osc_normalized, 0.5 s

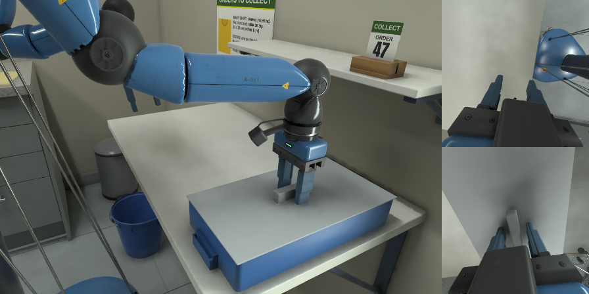R 580 -225 907, 0 -1 -100, 20 -98 1, 44. L 322 117 1004, 18 -18 -97, -98 -12 -16, 50. Base. Camera 286 -679 1257, 26 86 -44, 96 -29 1

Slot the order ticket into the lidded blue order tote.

[0.010, -0.001, 0.199, 0.007, -0.019, 0.043, 0.07, 0.000, 0.000, 0.000, 0.000, 0.000, 0.000, -0.07, 0.000, 0.000, 0.000]
